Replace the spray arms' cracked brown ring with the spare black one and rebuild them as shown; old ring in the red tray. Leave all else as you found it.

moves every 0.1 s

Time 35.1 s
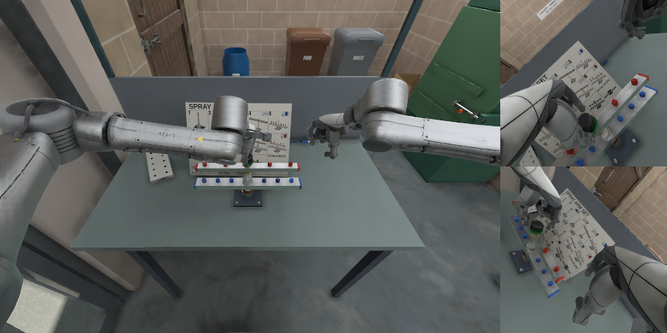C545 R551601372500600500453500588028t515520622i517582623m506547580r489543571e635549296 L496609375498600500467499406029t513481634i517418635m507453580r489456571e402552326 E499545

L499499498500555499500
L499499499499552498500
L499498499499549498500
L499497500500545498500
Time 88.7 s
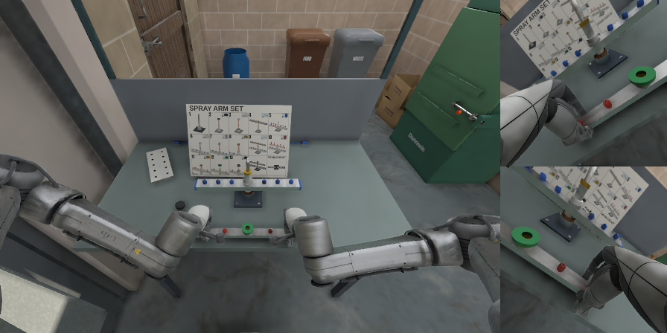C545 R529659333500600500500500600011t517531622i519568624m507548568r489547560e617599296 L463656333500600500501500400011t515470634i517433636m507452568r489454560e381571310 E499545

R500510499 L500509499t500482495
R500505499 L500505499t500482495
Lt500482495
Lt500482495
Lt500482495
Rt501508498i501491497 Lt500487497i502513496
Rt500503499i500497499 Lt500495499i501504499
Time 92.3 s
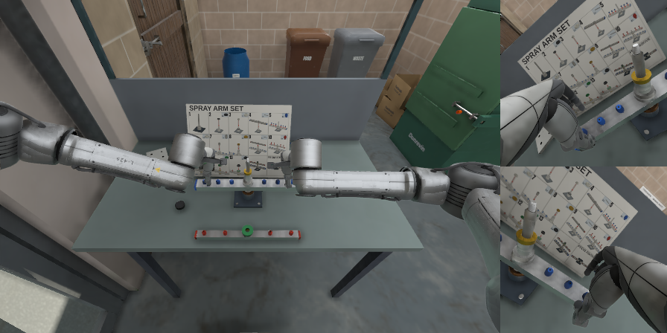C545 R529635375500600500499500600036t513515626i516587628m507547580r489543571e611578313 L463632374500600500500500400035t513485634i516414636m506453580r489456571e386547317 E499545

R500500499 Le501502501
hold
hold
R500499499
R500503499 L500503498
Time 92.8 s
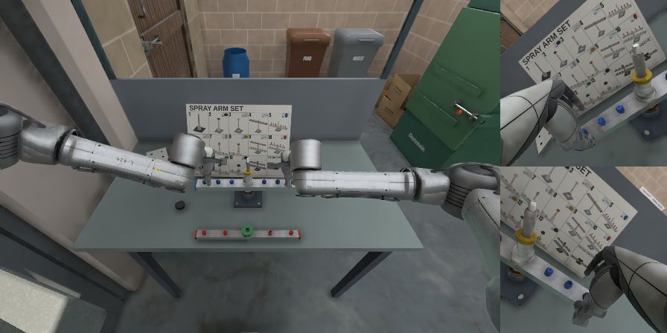C545 R529636375500600500499500600036t513515626i516587628m507547580r489543571e611579313 L463632375500600500501500400035t513485634i516414636m506453580r489456571e386547317 E499545

R500509498 L499510498
R500515498 L499516498
R500518499 L500520499500499499500
R500518499 L500519499e504513502
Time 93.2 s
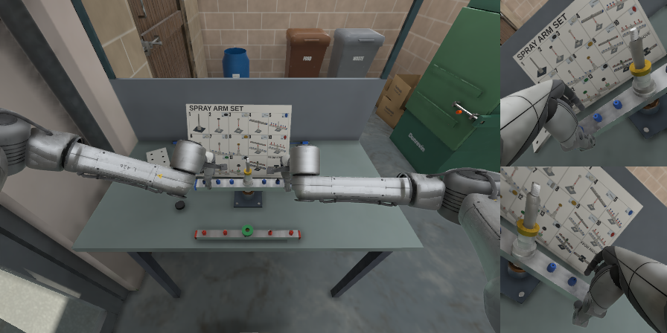C545 R529641375500600500499500600036t513515626i516587628m507547580r489543571e611582312 L462638375500600500501500400035t513485634i516414636m506453580r489456571e386552317 E499545

R500516499 L500517498
R500510499 L500510499
R500504498
hold
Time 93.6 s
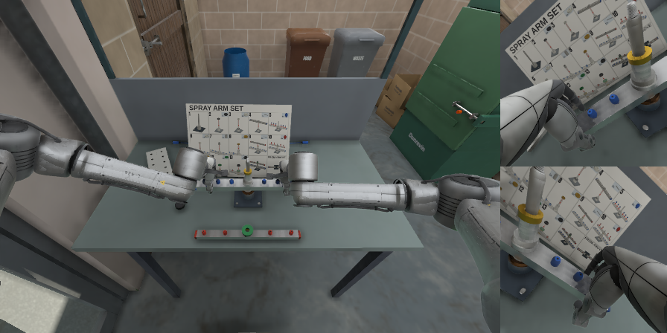C545 R529646374500600500499500600036t513515626i516587628m507547580r489543571e610585311 L462643375501600500501500400035t513485634i516414636m506453580r489456571e387555318 E499545

R500499499
Rt501504496i500496496 Lt501496500i500504500
Rt501505496i500495496 L500500499t501494500i500505500
Ri500495497 Li500505500
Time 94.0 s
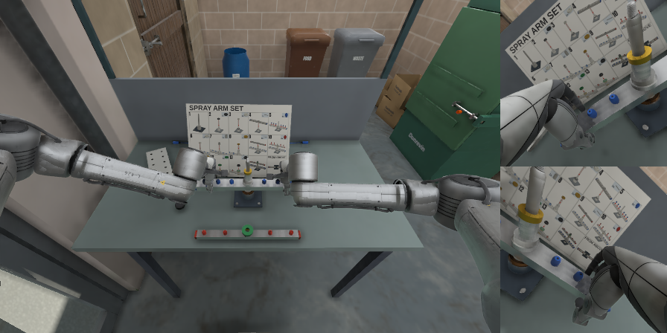C545 R529646374500600500499500600029t515519623i516582624m507547580r489543571e610585311 L462643375501600500501500400029t513480634i516417636m506453580r489456571e387555318 E499545

Ri500496499 Lt501496500i500506500
Ri501495500 Li500507500
Rt500501500i500495500 Lt501497500i500507500
Rt501503500i501495500 Lt501496500i500507499
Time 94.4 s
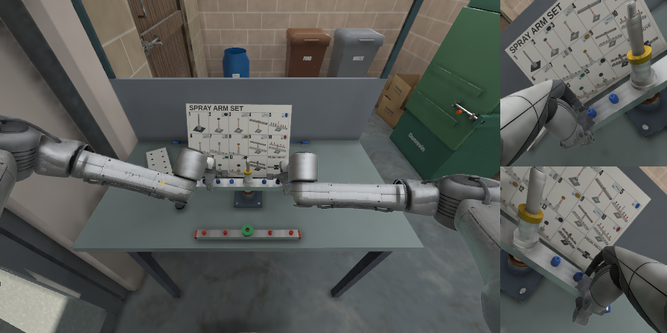C545 R529646375500600500499500600026t515520622i517577624m507547580r489543571e610585311 L462643375501600500501500400023t514478634i517424636m506454580r489456571e387555318 E499545

Rt501503500i501495500 Lt500499500i500503499
Rt501504500i500501500 Lt500493499i500509498m500499499r500500499
Rt500503499i500496498m500500499 Lt501486497i501515496m500500497r500500497
Rt500507499i501491497m500500496r500500497 Lt501482496i502519495m500500496
Rt500510498i502487496 Lt501482496r500500497
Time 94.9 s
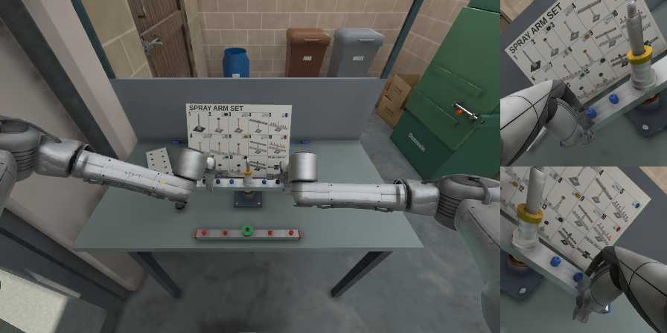C545 R529646374500600500499500600022t515523622i517575623m507547579r489543570e610585311 L462643374501600500501500400021t514477634i516426635m506453577r489456569e387555318 E499545

Rt500510498m500500497r500500497 Lt501482496m500500497r500500497
Rt501512497i502488496m500500497r500500497 Lt501482496m500500497r500500497
Rt501512497m500500497r500500497 Lt501482496m500500497r500500497
Rt501512498m500500497r500500497 Lt501482496m500500497r500499497
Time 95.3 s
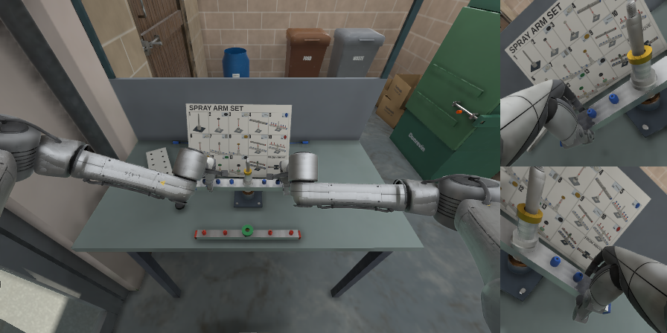C545 R529646374500600500500500600022t515523622i517574623m507548574r489543566e610585311 L462643374501600500501500400021t514477634i516426635m507453573r489456565e387555317 E499545

Rt501512498m500500497r500501497 Lt501482496m500500497r500499497
Rt501512498m500500497r500501497 Lt501482496m500500497r500499497
Rt501512498m500500497r500501497 Lt501482496m500499497
R500498499t501512498m500500497r500501498 Lt501482496r499499499
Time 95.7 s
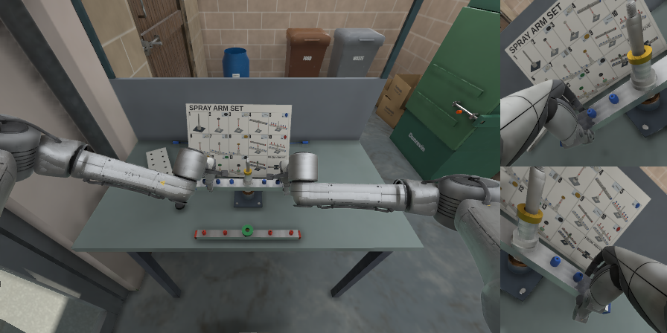C545 R529646374500600500500500600022t515523622i517574623m507548570r489545562e610585311 L462643374501600500501500400021t514477634i516426635m507453569r489455561e387555317 E499545

Rt501512497m500501498 Lt501482496m500498499r499498499
Rt501512497m500501498r500502499 Lt500482496
Rt501512497 Lt500482496
Rt501512498 Lt500482496
R500497499t501512498 L500497499t500482496
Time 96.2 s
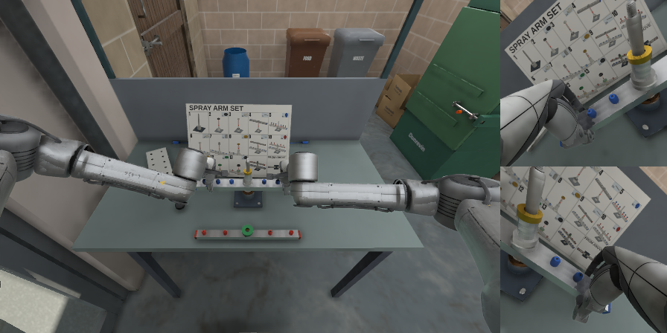C545 R529646374500600500500500600022t515523622i517574623m507549567r489547560e610585311 L462643374501600500501500400022t514477634i516426635m507451568r488453560e387555317 E499545

R500492499t501512498 L500492499t500482496
R500485499t501512497e500490504 L500485499t500482495
R500478498t501512497e501486505 L500478498t500482495
R500472498t501512497e502484505 L500471498t500482496
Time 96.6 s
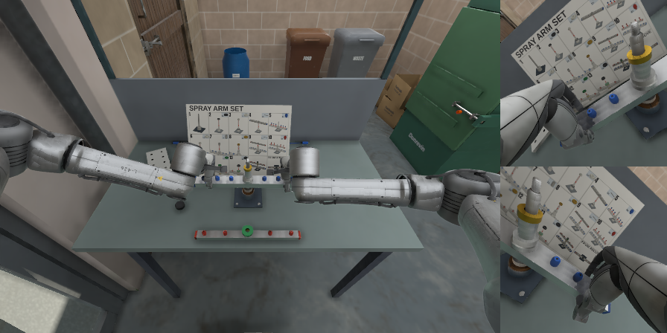C545 R529640374500600500500500600022t515523622i517574623m507549567r489547560e611582312 L462637374501600500501500400022t514476634i516426635m507451568r488453560e386552317 E499545

R500464499t500511498e503481506 L500464499t500482496
R500458498t500511498e503477507 L500457499t499482496
R499454498t500512498e502474508 L500454499t499482496
R500453499t501512497e501472508 L500454499t499482496i503518495
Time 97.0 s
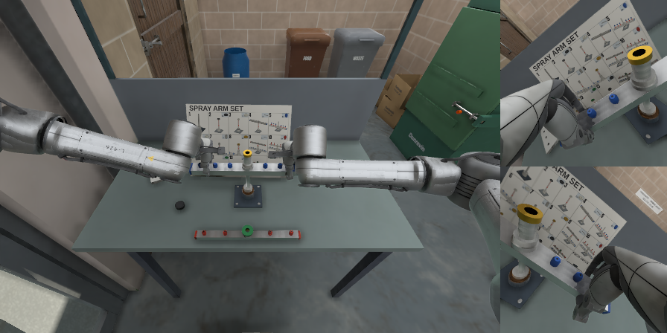C545 R529623374500600500500500600022t515523622i517574623m507549567r489547560e612573314 L462620374501600500501500400022t514477634i516426635m507451568r488453560e384540316 E499545

R500454499t500512497e500474507 L500454499t499482496
R500456497t500511497e501477505 L500456497t499482496
R500466491t500511498e502480503 L501466491t499482496
R500478484t500511498 L501478484t499482496
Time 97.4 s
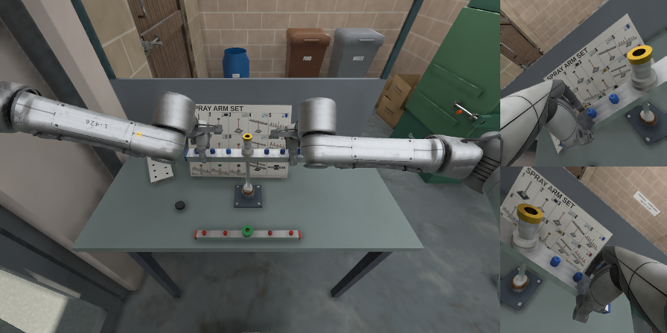C545 R529607372500600500500500600022t515523622i517574623m507549567r489547560e614562316 L463604372501600500501500400022t514477634i516426635m507451568r488453560e383528313 E499545

R499492479t500511498 L500492478t499482496
R499505476t500512497 L500505476t499482496
R500521477t500512497 L500521477t499482496
R500534479t500512497 L501534479t499482496e501523505
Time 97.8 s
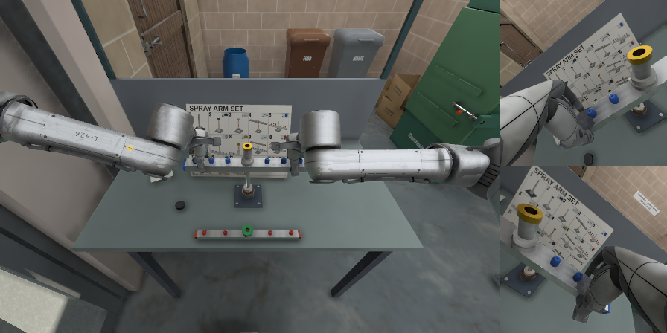C545 R529612363500600500500500600022t515523622i517574623m507549567r489547560e616564314 L463609363501600500501500400022t514477634i516426635m507451568r488453560e381530312 E499545

R500543480t500511498 L500543480t499482496e502529506
R500547480t500511498 L500547480t499482496e501536505
R499549482t500511498 L500550482t499482496e501539505
R499550485t500512497 L500551485t499482496e504541504
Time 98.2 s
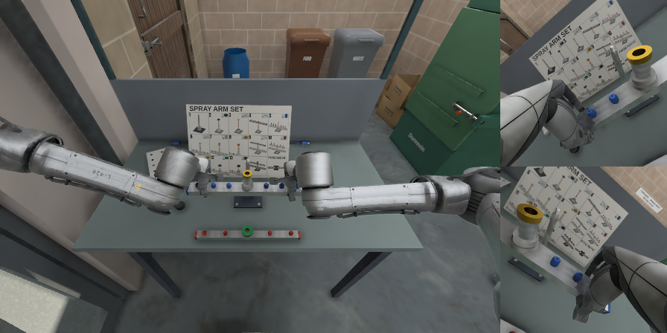C545 R529633356500600500500500600022t515523622i517574623m507549567r489547560e616578310 L462631356500600500501500400022t514477634i516426635m507451568r488453560e381545313 E499545

R500551488t500512497 L500551488t499482496e506541503
R500550491t500512497 L500549492t499482496e506540501
R500542495t500512497 L500541495t499482496e506532500
R500535496t500511498 L500535496t499482496e506526500
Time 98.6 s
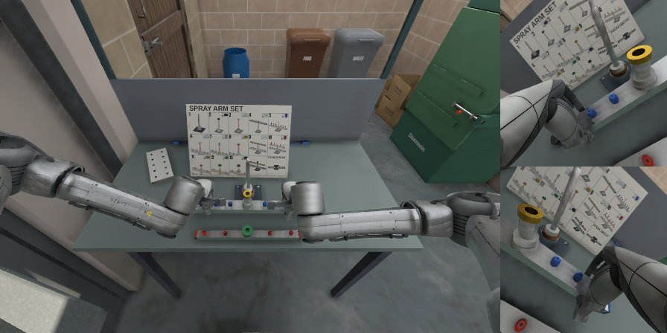C545 R529653353500600500499500600022t515523622i517574623m507549567r489547560e615590304 L463650353500600500501500400022t514477634i516426635m507451568r488453560e383561314 E499545

R500524498t500511498 L500524497t499482496
R500516499t500512498 L500516498t499482496
R500511499t500512497 L500511499t499482496
R500509499t500512497 L501509499t498482496
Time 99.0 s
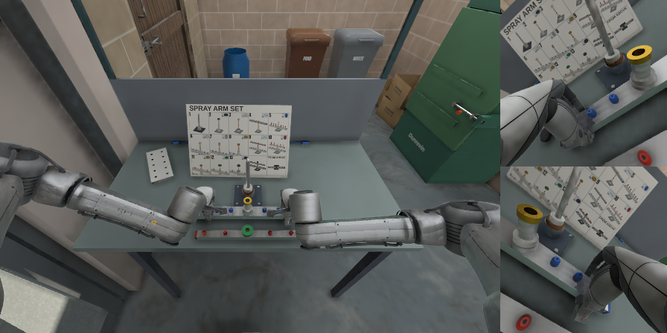C545 R529660353500600500499500600022t515523622i517574623m507549567r489547560e614595302 L462658353501600500501500400022t514477634i516426635m507451568r488453560e384567313 E499545

R500504499t500512497 L500504499t498482496
Rt500512497 Lt498482496
Rt500512497 L500498499t498482496
Rt500512497 Lt498482496
R500499499t500509498i501491497 L500499499t498486497i502514497
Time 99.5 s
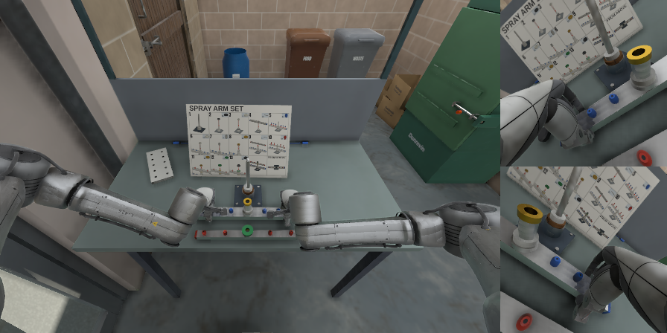C545 R529661353500600500499500600022t515523622i517574623m507549567r489547560e614596302 L462659353501600500501500400022t514477634i516426635m507451568r488453560e384568313 E499545

Rt500503499i500497499 Lt500495499i501505499
Rt500499500i500501500 Lt500501500i500499500
hold
Lt500501500
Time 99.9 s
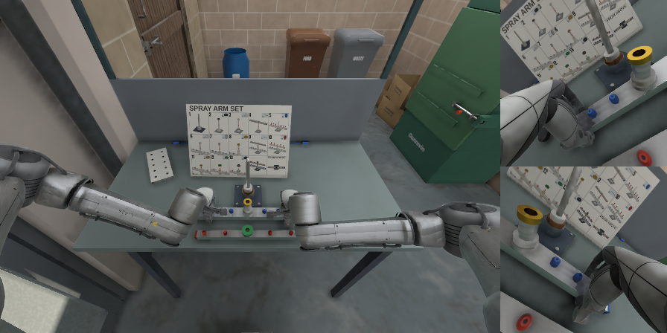C545 R529661353500600500499500600025t515521622i517576624m507549567r489547560e614596302 L462659353501600500501500400025t514478634i516424636m507451568r488453560e384568313 E499545

Rt500499500i500501500 Li500499500
Rt500497500i500503500 Lt500503500i500497500
Rt499493504i499509501m500499504r500499503 Lt499506500i500492500m500501503r500502503
Rt498493505i499510504m500498507r500499506 Lt499507500i500490500m500502507r500501505
Rt499497502m500498508r500499506 Lt499504500i500493500m500502508r500501506
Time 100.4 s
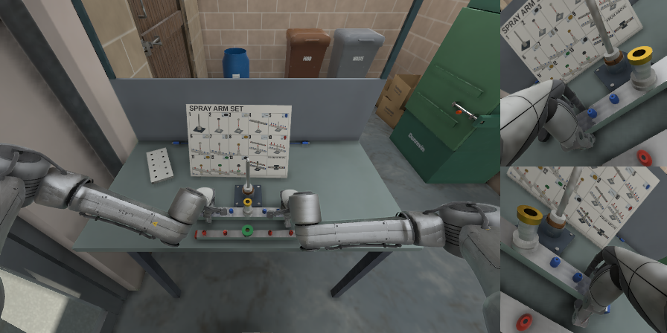C545 R529661353500600500499500600035t514515626i516584626m507547571r489546564e614596302 L462659353501600500501500400033t513484634i516416636m507452571r489454563e384568313 E499545

Rt500500501i500502502m500500507r500499505 Lm500501507r501501506
Rm500501505r500498504 Lm500500505r501501505
R500498499m500501503r500498504 L500498499r500502504
R500492499m500500502 L501491499
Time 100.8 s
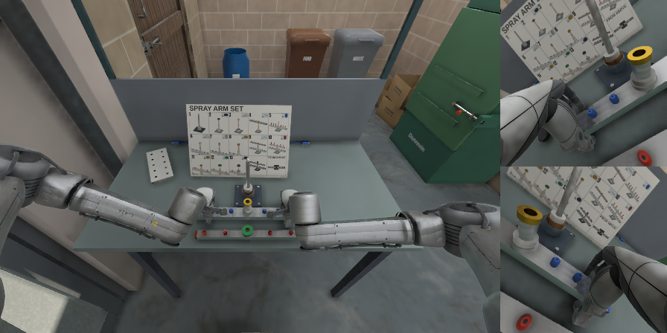C545 R529661353500600500499500600036t513515627i516587628m507547579r489544570e614596302 L462659353501600500501500400036t513486634i516413636m507453579r489456570e384568313 E499545

R500484499e502490505 L501482500t500499500i500502500m500500501e500487503
R502473502501501502500e507484505 L505472505501499498500t500501500i500501500e500481504
R506466507501502505500e511481503 L511468513501498494500t500496500i500505500m500500499e501481504
R511470516500504510500e517483495 L521475524501496489500t500501500i500502500m500500501
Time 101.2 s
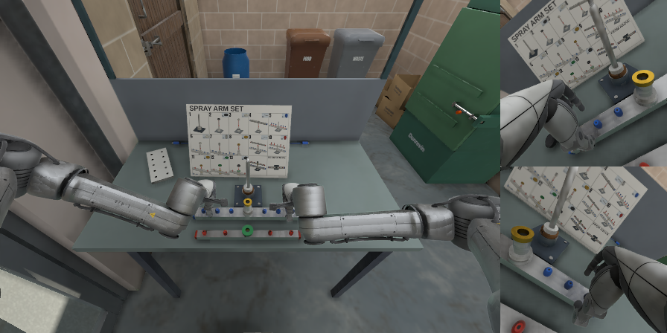C545 R530651355497600501501499600036t513515627i516587628m507547580r489543571e617590303 L465648356505600501503501400034t513485634i516415636m507453580r489457571e384561315 E499545

R516477524501506514500e521485489 L529485534501494485500t501497500m500500501
R519482527501507516500 L531491536501494484500t500497500i500504500m500499500
R518484525501506516500 L527493532501494486500t500501500i500500499m500499500
R514487519501505513500 L520494523502495489500t500501500i500500499
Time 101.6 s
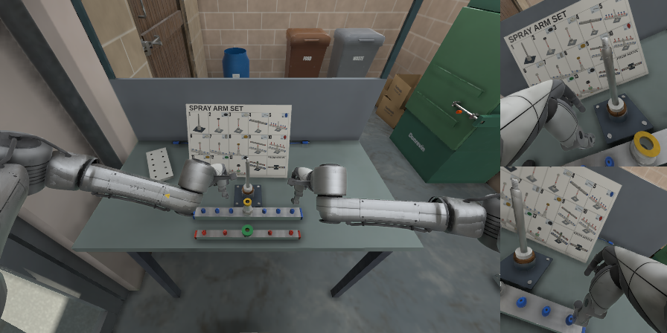C545 R536643366475597503510500600036t513515627i516587628m507547580r489543571e625584298 L477644370525597503511500401031t513483634i516419635m507453580r489457571e388564317 E499545

R509490513501504509500 L513495514502497492500t500499500i500498500
R504495506 L505497506m500501500
L501499502t500499500
R500499499501500500500
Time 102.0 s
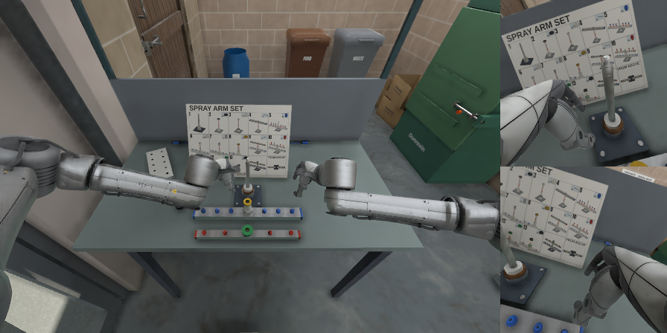C545 R538640370468595504513500599036t513515627i516587628m507547580r489543571e627584296 L481642375531595505514501401031t513482634i516416635m507453580r489457571e389567318 E499545

hold
hold
hold
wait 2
L499500498
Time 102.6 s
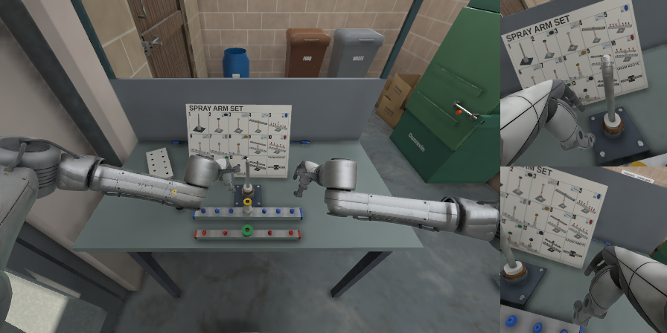C545 R538640370467594505513500599036t513515627i516587628m507547580r489543571e627584295 L481642375531595505514501401031t513482634i516416635m507453580r489457571e389567317 E499545

hold
hold
hold
L506500499
L513502499e513502507
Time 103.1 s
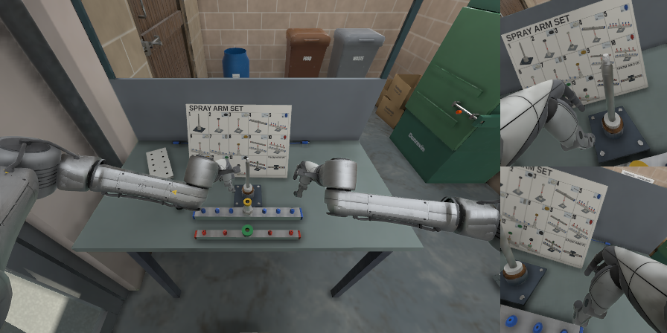C545 R538640370468594505513500599036t513515627i516587628m507547580r489543571e627584295 L482643375532595505514501401031t513482634i516416635m507453580r489457571e390567318 E499545

L520503499
L522503499
L521504499
L518505499
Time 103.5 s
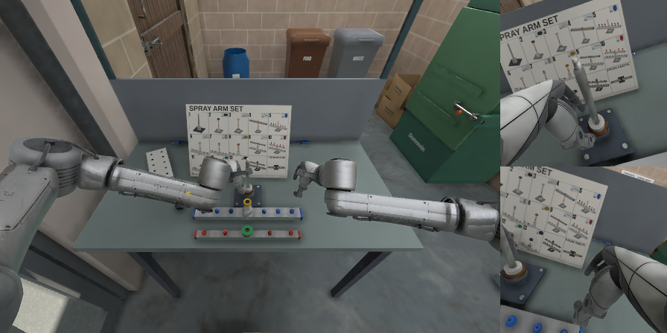C545 R538641370467594505513500599036t513515627i516587628m507547580r489543571e627584295 L491645375531595505514501401031t513482634i516416635m507453580r489457571e397570321 E499545

R499499499 L513506499
L507506499
L503504498
L500501499
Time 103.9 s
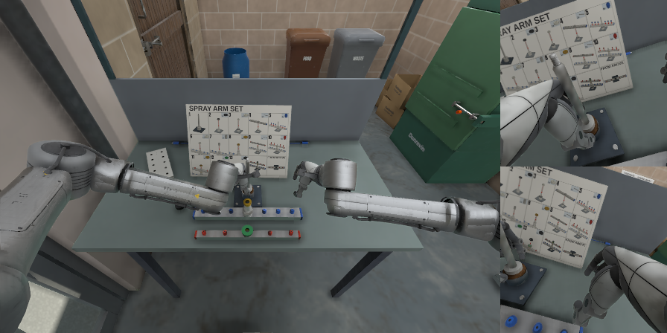C545 R538641370467594505513500599036t513515627i516587628m507547580r489543571e627584295 L495648375531595505514501401031t513482634i516416635m507453580r489457571e401573322 E499545

Le502497502
Lt500499500i500502500
Lt501496500i500505500
Li500505500
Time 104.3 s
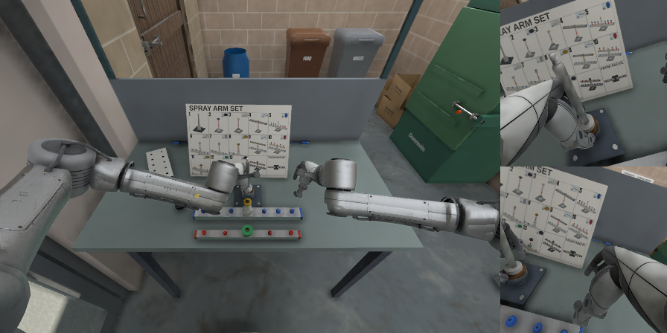C545 R538641370467594505513500599036t513515627i516587628m507547580r489543571e627584295 L495647375531595505514501401029t513481634i516419635m507453580r489457571e401572322 E499545

Lt501496500i500505500
Lt501496500i500505500
Li500505500
Lt501496500i500505500
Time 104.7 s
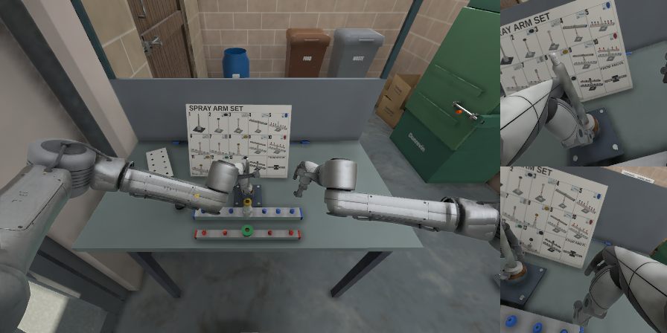C545 R538640370467594505513500599036t513515627i516587628m507547580r489543571e627584295 L495647375531595505514501401020t514476634i517425636m507453580r489457571e401572322 E499545

Lt501496500i500505500
Lt501496500i500505500
Lt500498500i500504499
Lt500493499i500508498m500500498r500499498
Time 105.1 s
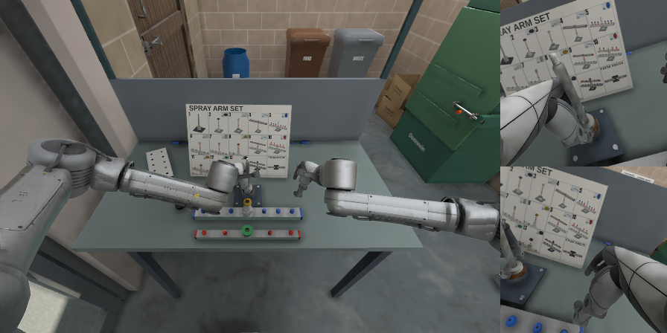C545 R538641370467594505513500599036t513515627i516587628m507547580r489543571e627584295 L495647375531595505514501401017t514474634i517428636m507453580r489457571e401572322 E499545

Lt501488497i502512496m500500496r500500497
Lt501487497r500500497
Lt501486497i502513497m500500497r500500497
Lt501486497m500500497r500500497
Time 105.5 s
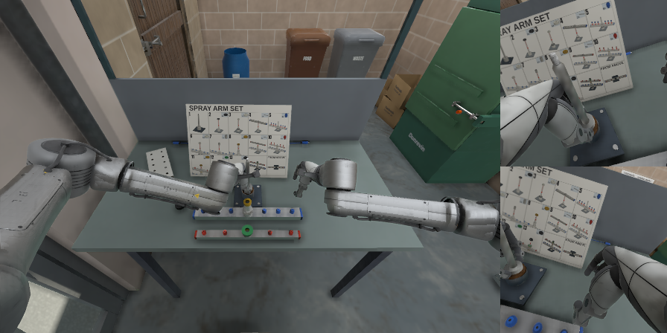C545 R538641370467594505513500599036t513515627i516587628m507547580r489543571e627584295 L495647375531595505514501401016t515473634i517429635m507453576r489456567e401572322 E499545

Lt501486497i501513497m500500497r500499497
Lt501486497m500500497r500499497
L500498499t501486497m500500497r500499497
L500493499t501486497m500500497r500499497
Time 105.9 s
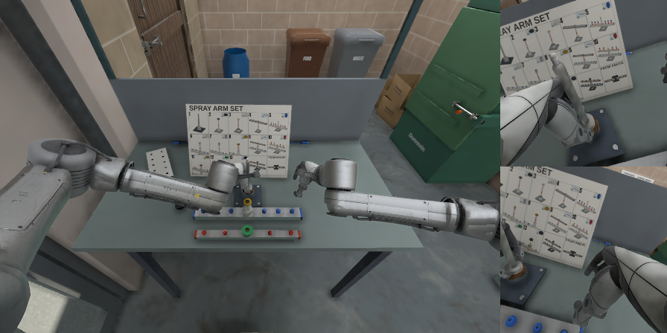C545 R538641370467594505513500599036t513515627i516587628m507547580r489543571e627584295 L495647375531595505514501401016t515473634i517429636m507453572r489455563e401572322 E499545

L499487499t501486497m500500497
L499479499t501486497m500499498r500499498
L500472499t501486497m500499498r500499499
L500463499t501486497m500499499r500499499e497474504
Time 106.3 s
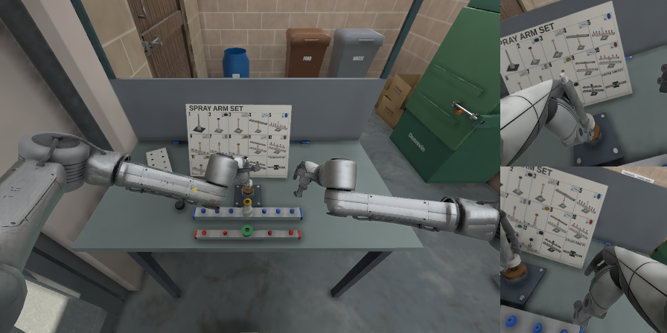C545 R538641370467594505513500599036t513515627i516587628m507547580r489543571e627584295 L495639375532595505514501401016t515473634i517429636m507452569r489454560e400567323 E499545

L499457499t501486497m500499499e496468504
L499454499t501486497e498466504
L500454498t501486497e497468502
L500453499t501486497e499467502
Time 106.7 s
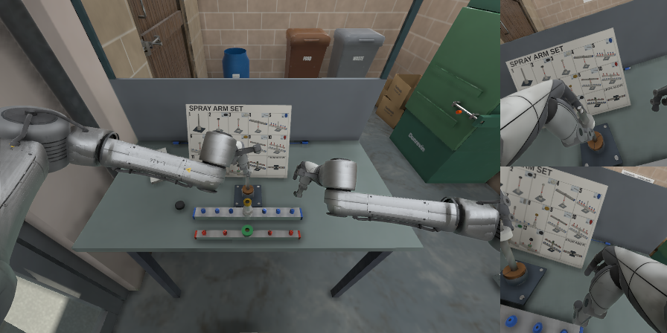C545 R538641370467594505513500599036t513515627i516587628m507547580r489543571e627584295 L495621375532595506514501401016t515473634i517429636m507451568r489453560e398554324 E499545

Re498500502 L498455499t501486497e497468500
L494462499t501486497e494474497
L488472499t501486497e489480494
L481485499t501486497e484488491
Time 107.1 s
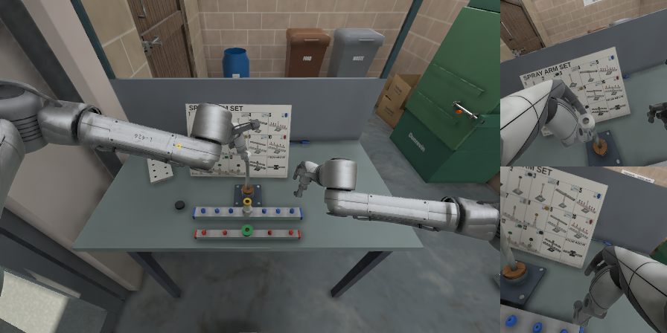C545 R538640370467594505513500599036t513515627i516587628m507547580r489543571e627584295 L493605375531595505514501401016t515473634i517429636m507451568r489453560e395542323 E499545

L474495498t501486497e479495488
L470505497500499500500t501486497e477503487
L467511495t501486497e476507485
L462518492499498500500t501486497e471511481
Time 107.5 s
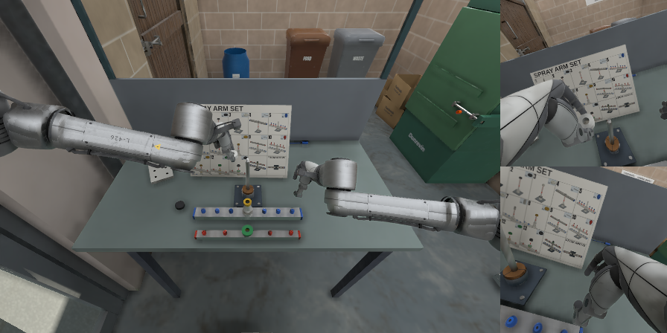C545 R538641370467594505513500599036t513515627i516587628m507547580r489543571e627584295 L481606374532595506515501401016t515473634i517429636m507451568r489453560e385542317 E499545

L456523490499498500500t501486497e468512477
L453525489500498499500t500486497e466511473
L452525489500498499500t500486497
L452527489500497500500t500486497
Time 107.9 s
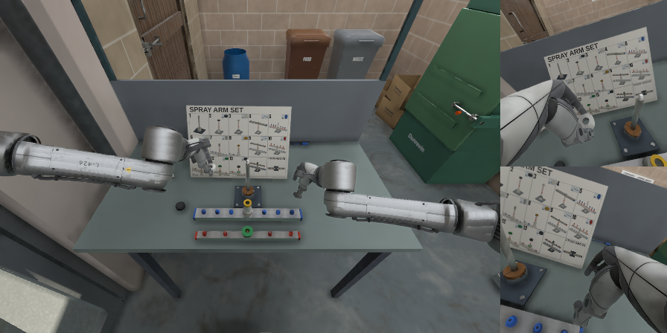C545 R538642370468594505513500599036t513515627i516587628m507547580r489543571e627585295 L462618370532594506518500402016t515473634i517429636m507451568r489453560e371548305 E499545

L453525490500497500500t500486497
L453526489500498500500t500486497
L453526489500498500500t500486497e478505471
L453525489500497500500t500486497
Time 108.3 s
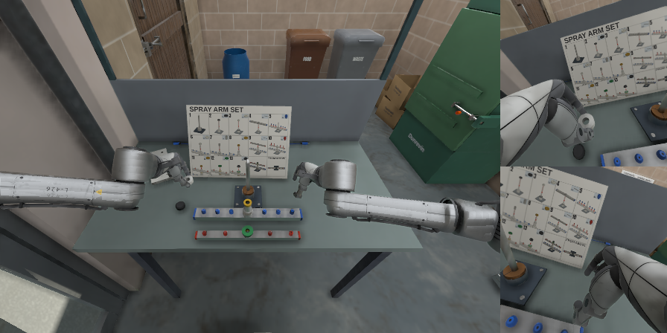C545 R538641370467594505513500599036t513515627i516587628m507547580r489543571e627584295 L442629366532595507521500402016t515473634i517429636m507451568r489453560e360551292 E499545

L453524490t500486497
L453525490500498500500t500486497
L454526489500497500500t500486497
L459525490t500486497
